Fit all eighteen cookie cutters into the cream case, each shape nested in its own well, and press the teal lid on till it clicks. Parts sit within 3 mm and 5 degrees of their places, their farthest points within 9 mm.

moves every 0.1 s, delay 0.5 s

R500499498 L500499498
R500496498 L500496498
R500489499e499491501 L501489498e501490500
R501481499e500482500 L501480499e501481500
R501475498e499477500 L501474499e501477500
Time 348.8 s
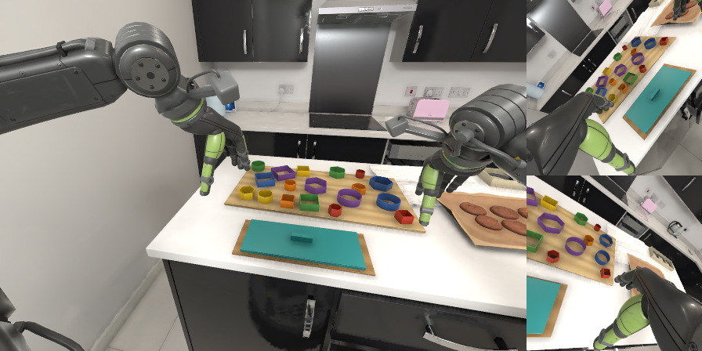C527 R582562345501600500552499586096t515488623i521606624m504606625r487607622l472604602e602548262 L483548345500600499448499415096t515512623i521394624m504394625r487393622l472396602e400516298

R501475498e499477501 L500475498e501479500
R500477498e499479501 L500477498e500480500
R500480498e500481501 L500480498e500481501
R500485499e501484500 L500485498e499483502
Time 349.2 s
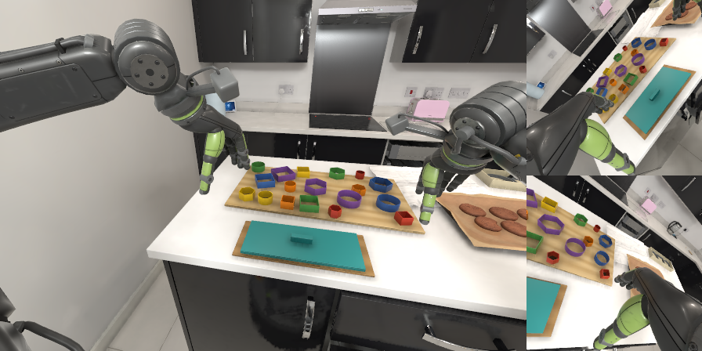C528 R582561345501600500551500586096t515488623i521606624m504606625r487607622l472604602e602547262 L483547345500600499448499415096t515512623i521394624m504394625r487393622l472396602e401516297

R500492499e501491500 L501493498e499489502
hold
R501500498
L500498498
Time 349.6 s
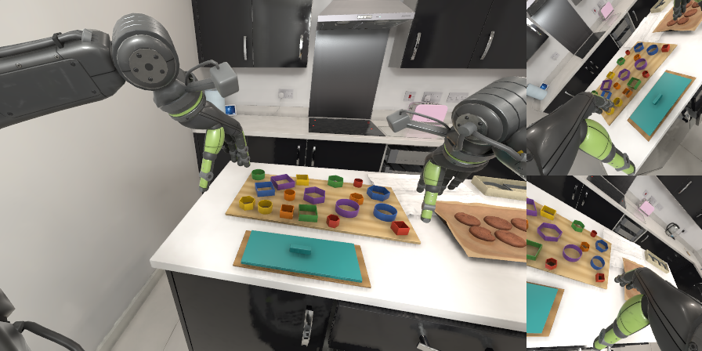C527 R582561344501600500552500586096t515488623i521606624m504606625r487607622l472604602e602547262 L483546345500600499448499415096t515512623i521394624m504394625r487393622l472396602e401515297

hold
hold
B502500494
B506499485
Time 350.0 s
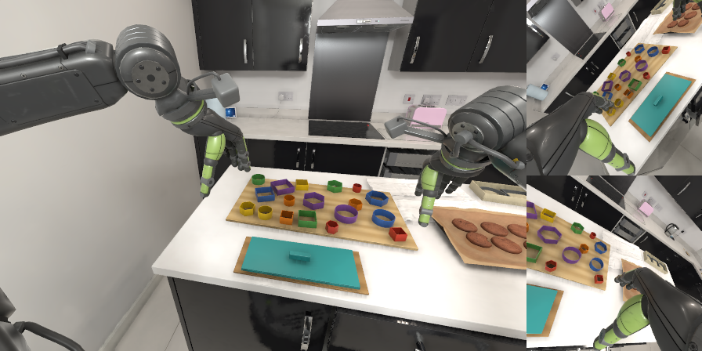C528 R582563345501600500552500586096t515488623i521606624m504606625r487607622l472604602e602548262 L483548345500600499448499415096t515512623i521394624m504394625r487393622l472396602e400516298

B510499474
B514499463
L502499500 B518498453
B521497445
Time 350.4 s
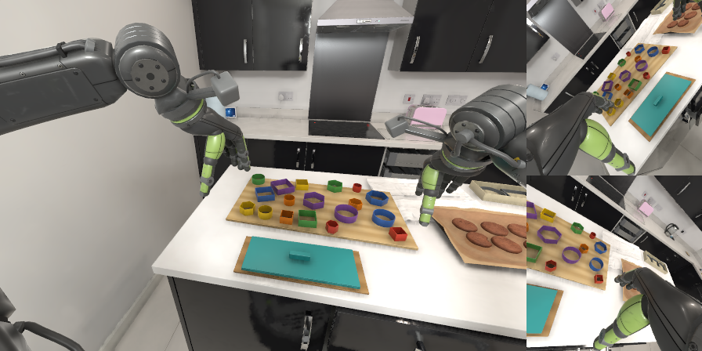C527 R582562345501600500552499586096t515488623i521606624m504606625r487607622l472604602e602548262 L483548345500600499448499415096t515512623i521394624m504394625r487393622l472396602e401516298

B524497439
B526497432
B528496427
B529495424
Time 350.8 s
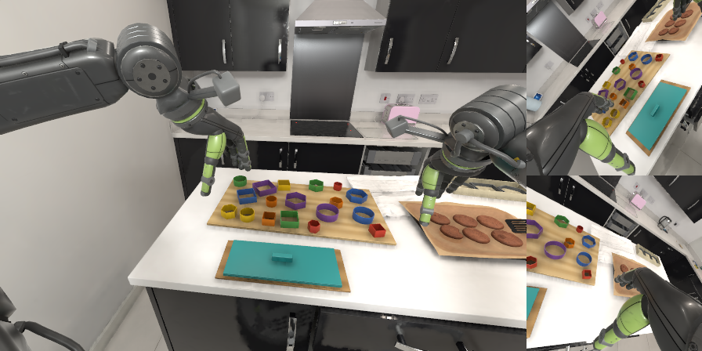C527 R582563345501600500552499586096t515488623i521606624m504606625r487607622l472604602e603548262 L483548345500600499448499415096t515512623i521394624m504394625r487393622l472396602e401516298

B529495422
B529496422
B529496423
B528496427
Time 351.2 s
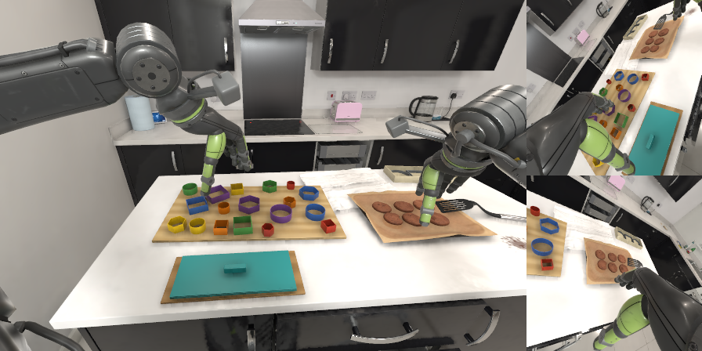C528 R582563345501600500552500586096t515488623i521606624m504606625r487607622l472604602e602548262 L483548345500600499448499415096t515512623i521394624m504394625r487393622l472396602e401516298

B526496431
B524497437
B521497444
B518498453
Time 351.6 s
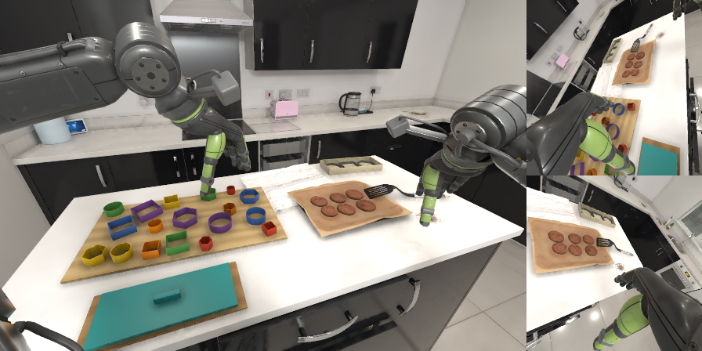C528 R582563344501600500552500586096t515488623i521606624m504606625r487607622l472604602e602548262 L483548344500600499448499415096t515512623i521394624m504394625r487393622l472396602e400516297

B515498462
B511499472
B506500482
B502500493
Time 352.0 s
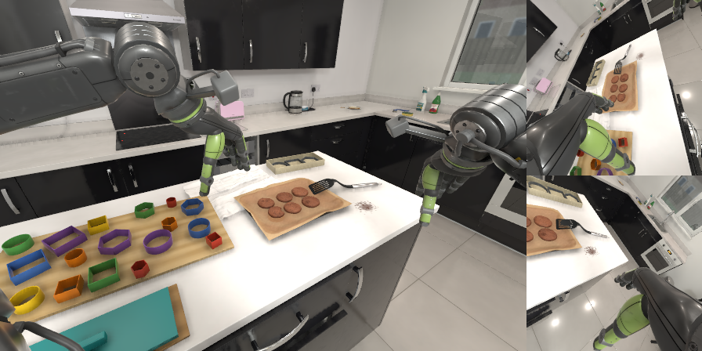C528 R582563344501600500552500586096t515488623i521606624m504606625r487607622l472604602e602548261 L483548344500600499448499415096t515512623i521394624m504394625r487393622l472396602e400516297

hold
hold
hold
hold
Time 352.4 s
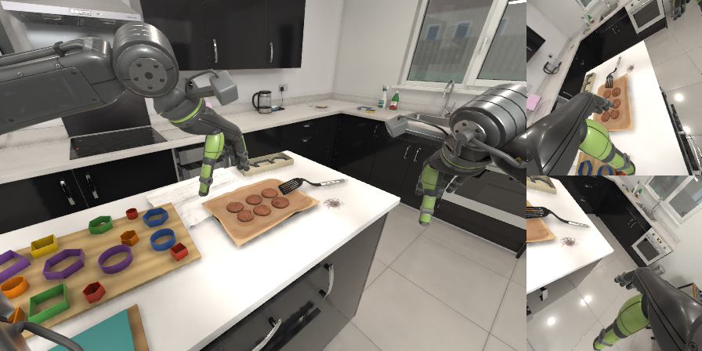C528 R581563344501600500552500586096t515488623i521606624m504606625r487607622l472604602e601548261 L482548344500600499448499415096t515512623i521394624m504394625r487393622l472396602e399516297

hold
B503499500
B507497501
B512494502
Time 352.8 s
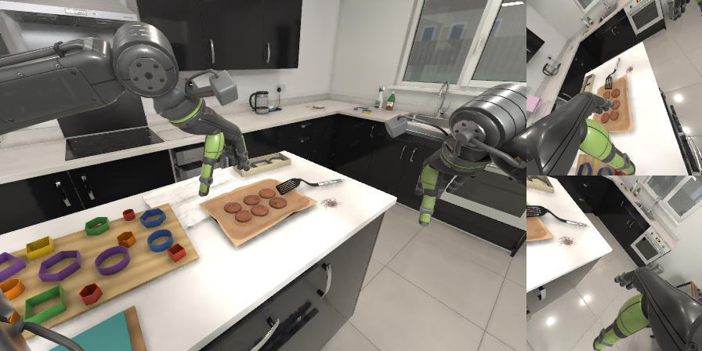C527 R582562344501600500552499586096t515488623i521606624m504606625r487607622l472604602e602548262 L483548345500600499448499415096t515512623i521394624m504394625r487393622l472396602e400516298

B517492503
R503500499 B523490504
B527488504
B531486505
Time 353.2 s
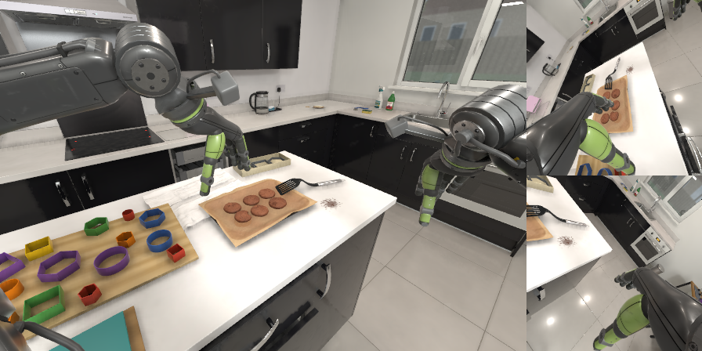C527 R582562345501600500552499586096t515488623i521606624m504606625r487607622l472604602e603548262 L483548345500600499448499415096t515512623i521394624m504394625r487393622l472396602e401516298

B536484505
B540483506
B543481507
L501499499 B546480508
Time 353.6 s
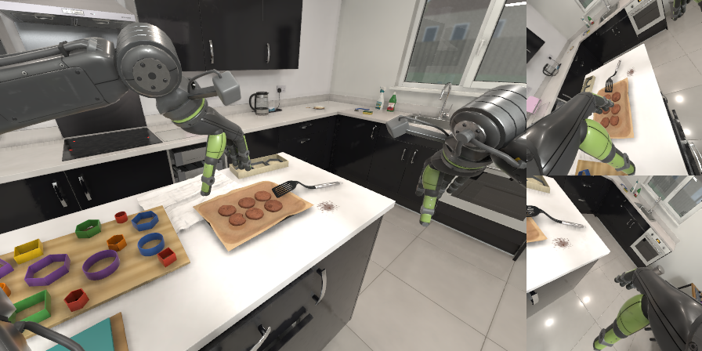C527 R582562345501600500552500586096t515488623i521606624m504606625r487607622l472604602e602548262 L483548345500600499448499415096t515512623i521394624m504394625r487393622l472396602e401516298

B549478508
B552477508
B555476508
B556475509
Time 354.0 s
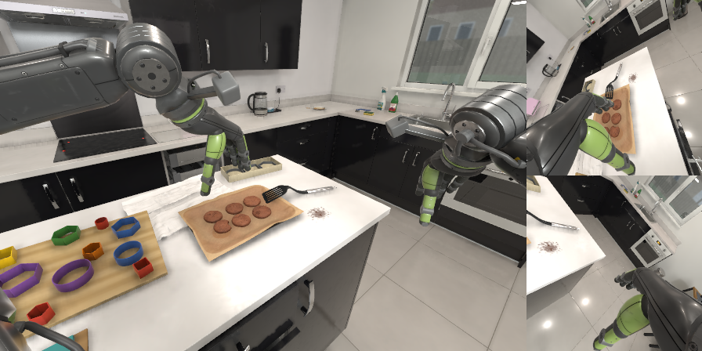C527 R582562345501600500552500586096t515488623i521606624m504606625r487607622l472604602e602548262 L483548345500600499448499415096t515512623i521394624m504394625r487393622l472396602e401516298

B557474509
B558474509
B560474509
B560474509
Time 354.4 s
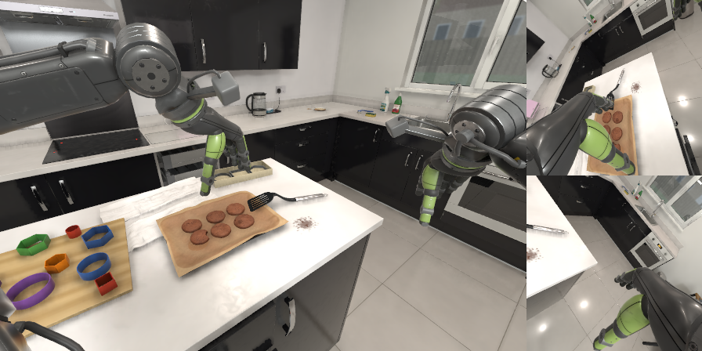C527 R582562345501600500552500586096t515488623i521606624m504606625r487607622l472604602e602548262 L483548345500600499448499415096t515512623i521394624m504394625r487393622l472396602e401516298

B559474509
B558475509
B558475509
B556475509
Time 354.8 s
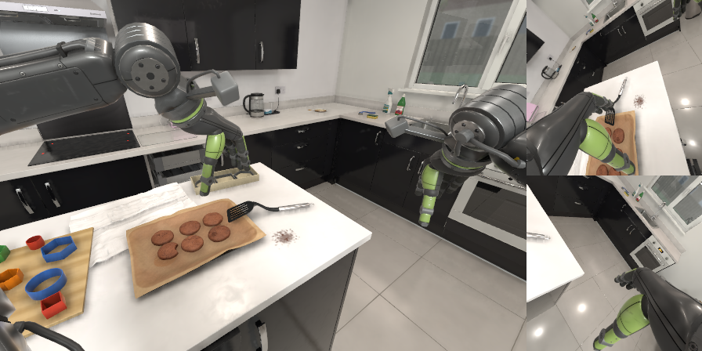C527 R582562345501600500552500586096t515488623i521606624m504606625r487607622l472604602e602548262 L483548345500600499448499415096t515512623i521394624m504394625r487393622l472396602e400516298

B554476509
B551478508
B548479507
B545480507
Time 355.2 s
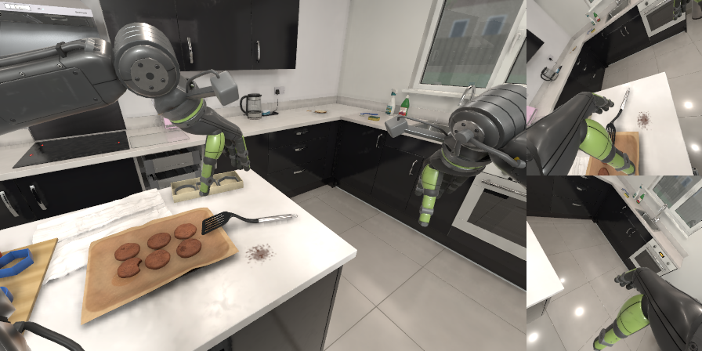C528 R582563344501600500552500586096t515488623i521606624m504606625r487607622l472604602e602548262 L483548345500600499448499415096t515512623i521394624m504394625r487393622l472396602e400516298

B542481507
B538483506
B534485505
B530487505
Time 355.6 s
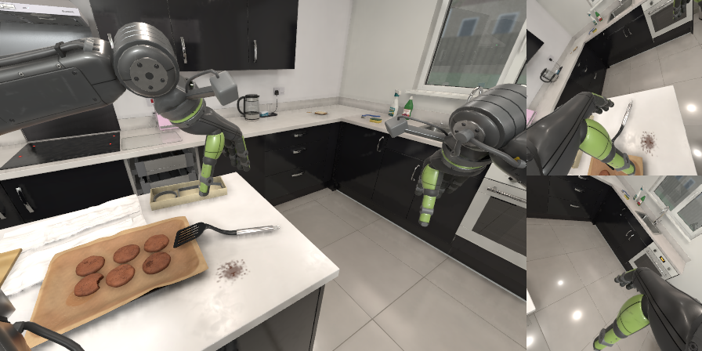C528 R582563344501600500552500586096t515488623i521606624m504606625r487607622l472604602e601548262 L483548344500600499448499415096t515512623i521394624m504394625r487393622l472396602e399516297

B525489504
B520491503
B515493502
B511495502
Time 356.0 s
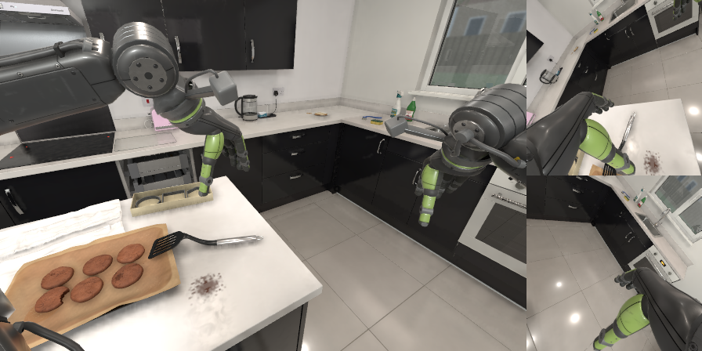C528 R581563344501600500552500586096t515488623i521606624m504606625r487607622l472604602e601548262 L482548344500600499448499415096t515512623i521394624m504394625r487393622l472396602e399517297

B506497501
hold
hold
hold
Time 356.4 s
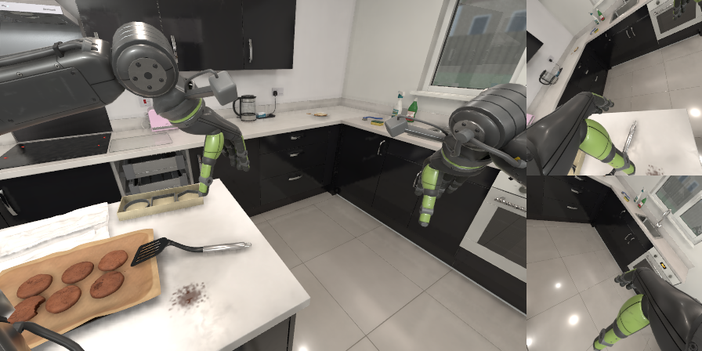C528 R581563344501600500552500586096t515488623i521606624m504606625r487607622l472604602e601548261 L482548344500600499448499415096t515512623i521394624m504394625r487393622l472396602e399517297

hold
hold
hold
Lt500503499i500496498m500498499
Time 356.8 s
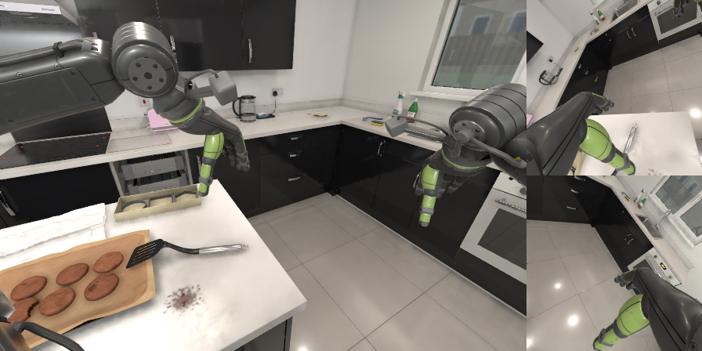C528 R582562344501600500552500586096t515488623i521606624m504606625r487607622l472604602e602548262 L483548344500600499448499415096t515512623i521394624m504394625r487393622l472396602e400517297

Lt500511495i500486493m500491496r500495498l500498499
Lt500518489i500481488m500485491r500489494l500493495
R500498498 Lt504521485i500480486m500484489r500480487l498485488
Lt500514488i500486487m500485487r500485488l498484485
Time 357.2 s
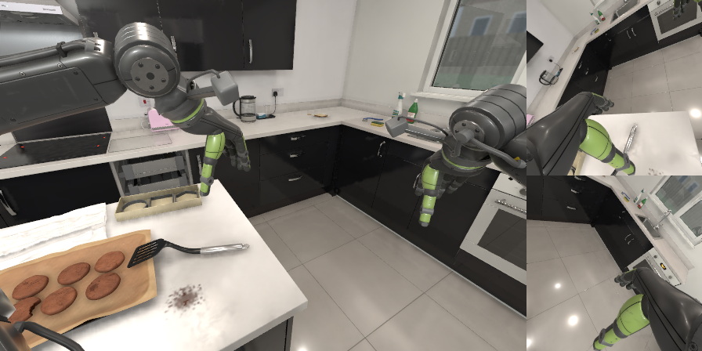C528 R582563344501600500552500586096t515488623i521606624m504606625r487607622l472604602e602548262 L483548345500600499448499415096t515512623i521394624m504394625r487393622l472396602e400516298

Lt501508493m500489491r500491492
Lt497502497r500494494
Lr500495496
R500499498 Lt499500499l499497496
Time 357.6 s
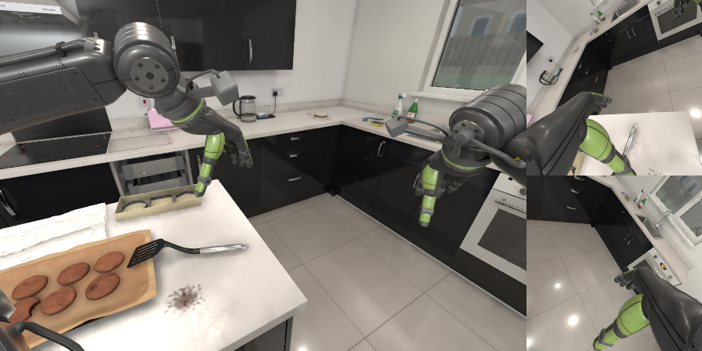C528 R582562344501600500552500586096t515488623i521606624m504606625r487607622l472604602e602548262 L483548345500600499448499415096t516529614i521378615m504380617r487382616l472389598e400516298

L499498500
L495496505501498498500
L490493511501495496500l499497496
L483491517502493495500e493507496
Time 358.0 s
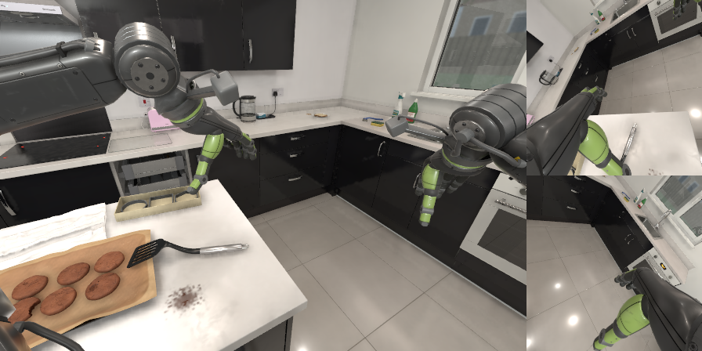C528 R582562344501600500552500586096t515488623i521606624m504606625r487607622l472604602e602548262 L483548345500600499448499415096t515536606i521370607m504370609r487371606l471380589e400516298

L477490524503492494500e491508494
L470489529503490493500l499497496e489513496
L463491533502487492500e488518497
L457494537502486491500l499497496e487521497
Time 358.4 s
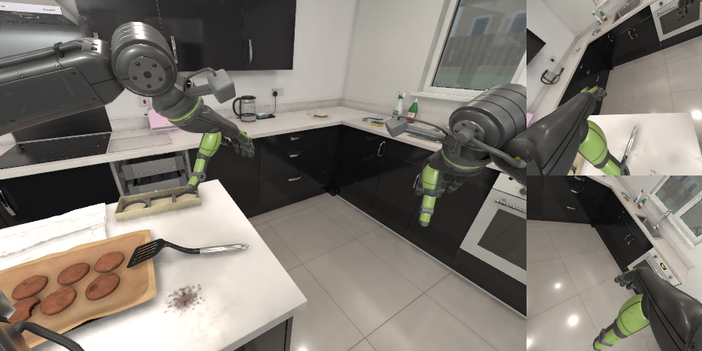C528 R582562344501600500552500586096t515488623i521606624m504606625r487607622l472604602e602548262 L481546348503600500451501413096t515536606i521370607m504369608r487369605l470379589e399518298

L451498539502485490500l499497496e487523497
L445504540502484491500l499497496e488526499
L442512540501484492500e490530502
L442520540500484492500l499497496e493530505
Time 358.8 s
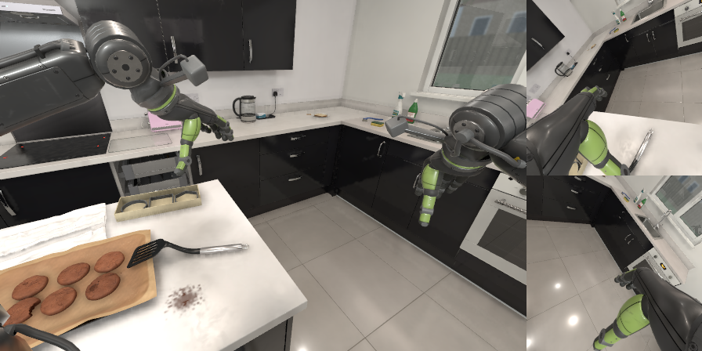C527 R582562344501600500552500586096t515488623i521606624m504606625r487607622l472604602e602548262 L468543361514599505466509406096t515536606i521370607m504369608r487369605l470379588e394524296

L444528539499484493500
L448536536497484495500e499529509
L453543534496486497500e503531515
L460547531496488499500e505528517
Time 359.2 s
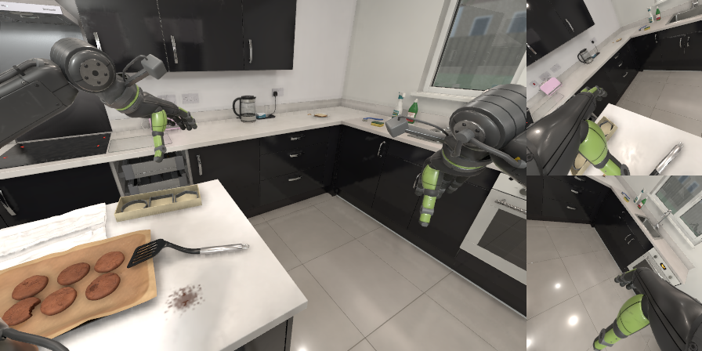C528 R582562344501600500552500586096t515488623i521606624m504606625r487607622l472604602e602548262 L446545379526596511490514402096t515536606i521370607m504369608r487369605l470378587e389536295

L468549529495489501500
L475548527495490503500e513524521
Re498499501 L482546524495492504500e515518522
Re498500501 L487540522495494506500e517513522
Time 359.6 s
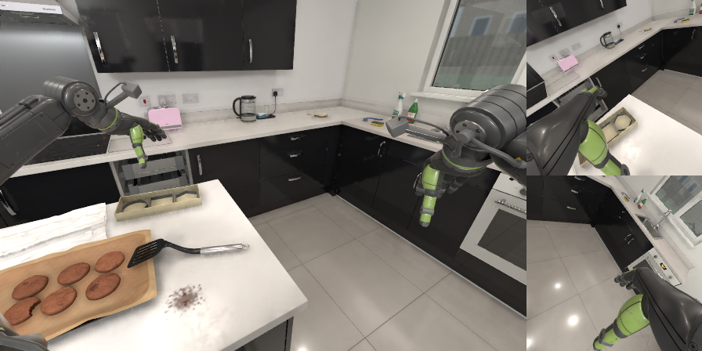C528 R582562344501600500552500586096t515488623i521606624m504606625r487607622l472604602e602548262 L423560397532594514514510401096t515536606i521370607m504369608r487369605l470377586e389549300

L491532520496495508500e518509523
L494525517496496509500e519506520
L496519515497497509500e519502520
L496512514498497509500e519500519
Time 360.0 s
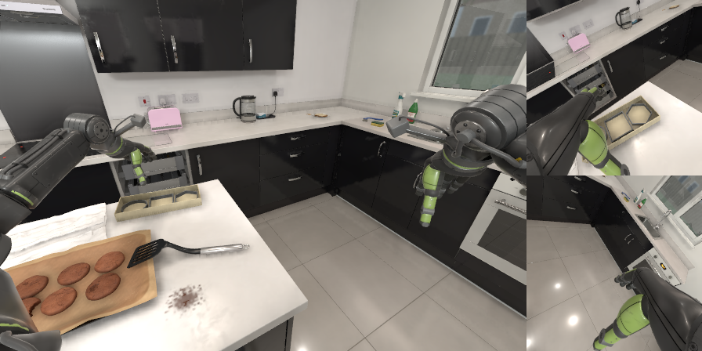C528 R582563344501600500552500586096t515488623i521606624m504606625r487607622l472604602e603549261 L411583409528595510527502404096t515536606i521370607m504369608r487369605l470377586e394559308

L496506511499498509500e516498516
L497502509499499509500e515497512
L497499507499499508500e514496511
L497498505500499506500
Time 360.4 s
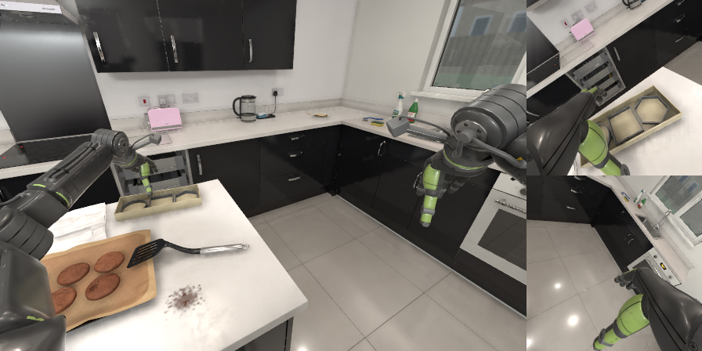C528 R582562344501600500552500586096t515488623i521606624m504606625r487607622l472604602e603548261 L408594418516599505533500405096t515536606i521370607m504369608r487369605l470377586e401561316

L498497503500499504500
L500497501500499503500
hold
hold
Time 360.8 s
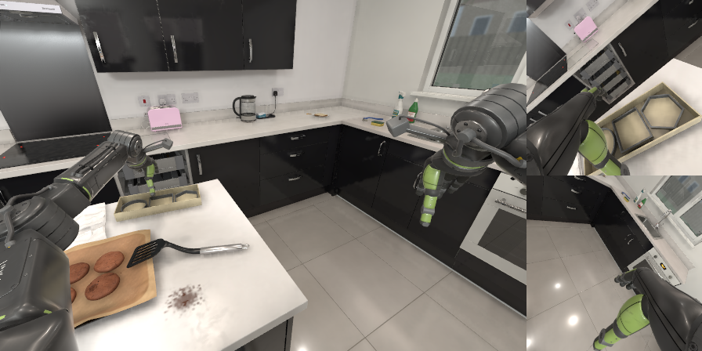C528 R582562344501600500552500586096t515488623i521606624m504606625r487607622l472604602e602548261 L405596423503600503535502406096t515536606i521370607m504369608r487369605l470377586e407560322

hold
hold
hold
L500498497
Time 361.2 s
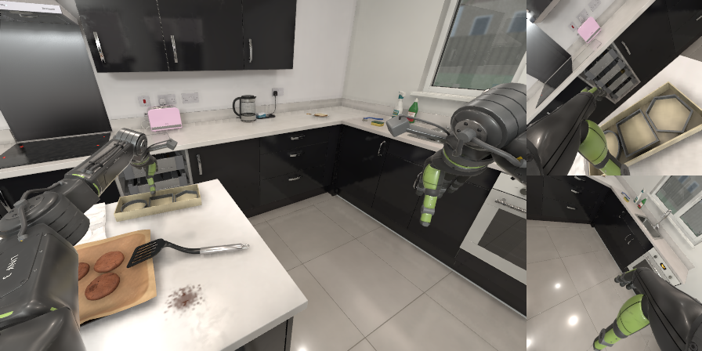C528 R582562344501600500552500586096t515488623i521606624m504606625r487607622l472604602e602548261 L404596424498600503536504407096t515536606i521370607m504369608r487369605l470377586e409559323

L501497496
L501497496
hold
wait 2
L500503501t500494507i500510509m500506505r500510509l502505506
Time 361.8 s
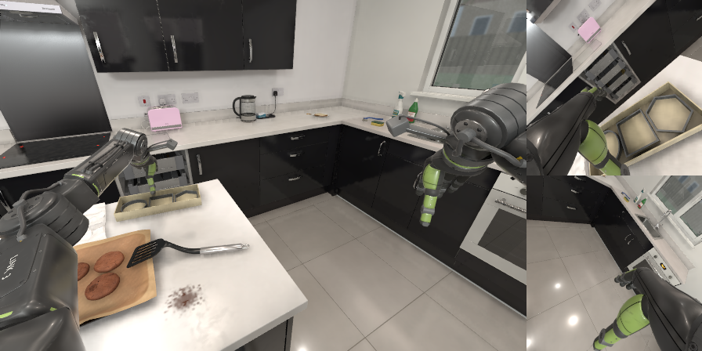C528 R582562344501600500552500586096t515488623i521606624m504606625r487607622l472604602e602548261 L404595424498600504536504407096t515536606i521370607m504369608r487369605l470376585e409559323

L500510504500501500500t500490509
L500518506i500506505m500506505r500506505l502505505
L500524507t500498501i500504502m500506504r500503502l501503503
L499525504t500500499m500505504l500501501
L500523501t500501499r500502501
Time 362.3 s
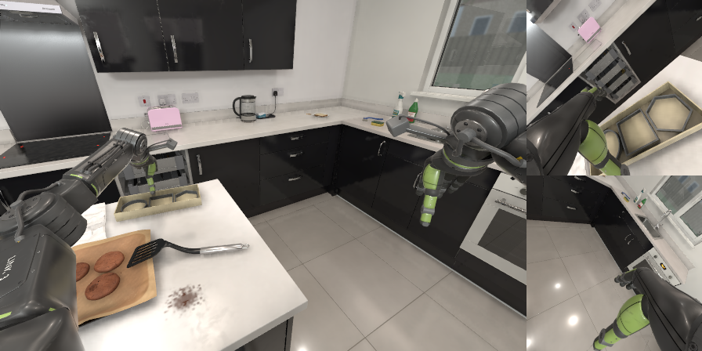C528 R582562344501600500552500586096t515488623i521606624m504606625r487607622l472604602e602548261 L404595424498600504536504407096t515536606i521370607m504369609r487369605l470377585e409559323

L500518498t500499501
L501514498t500496503i500506504m500506504r500507504l500505504
L500509498t500491506i500511508m500513508r500512508l500512509
L501505498t500490506m500513507r500512507
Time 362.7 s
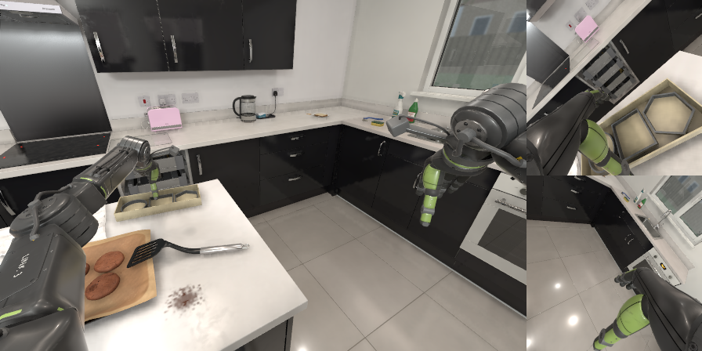C528 R582562344501600500552500586096t515488623i521606624m504606625r487607622l472604602e602548261 L404605427499600503535503406096t515528614i521380615m504378615r487378612l472384593e413563326

Lt500491505i500510505m500507503r500510505l500507505
Lt500493504i500504502m500505502
Lt500497500i500507503m500502500r501500500l500501500
Lt501490502i500511504m500504501r500501500
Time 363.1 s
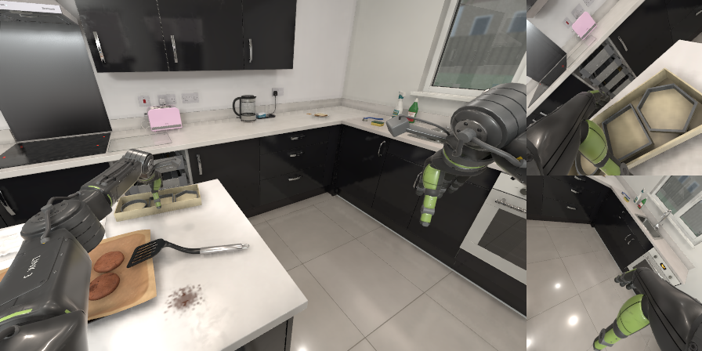C528 R582562344501600500552500586096t515488623i521606624m504606625r487607622l472604602e602548261 L404613428498600503535504406096t515526615i521383617m504383619r487383615l472387596e414565326

Lt501483504i500515505m500506501
Lr500502501
Lt499483504i499519505m500509501l500502502
Lt499481503
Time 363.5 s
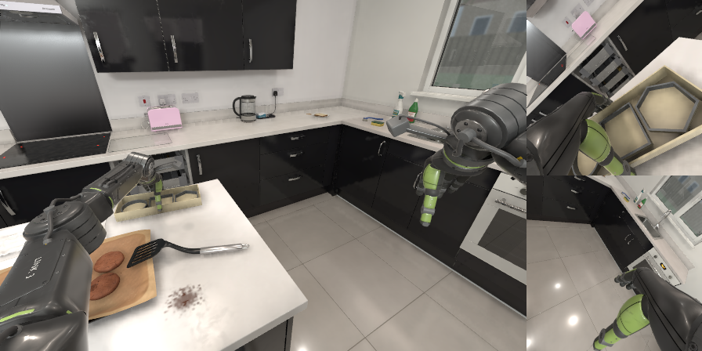C528 R582562344501600500552500586096t515488623i521606624m504606625r487607622l472604602e602548261 L404614428498600504535504406096t515520620i521390622m504392624r487392621l472398603e414566326

Lt498481503r500503501
hold
Lt497483503m500511502r500505501
L500497498
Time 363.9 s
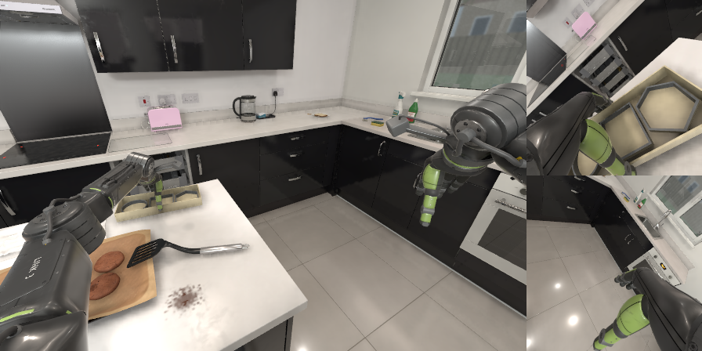C528 R582562344501600500552500586096t515488623i521606624m504606625r487607622l472604602e602548262 L404614428498600504535504406096t516517620i521391623m504393625r488392621l472399604e413566326

L501494498
L501487497
L501480497
L501473496t497483503i500518505m501510501r501505502
L503468495
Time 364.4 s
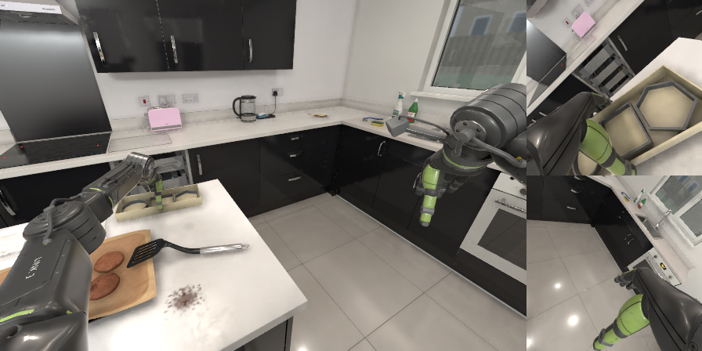C528 R582562344501600500552500586096t515488623i521606624m504606625r487607622l472604602e602548262 L404614428498600504535504406096t516516621i521391623m504393625r488393621l472401605e414566326

L503467493t496483503r501504501
L504470491e495489497
L504479491e495491497
L503486493
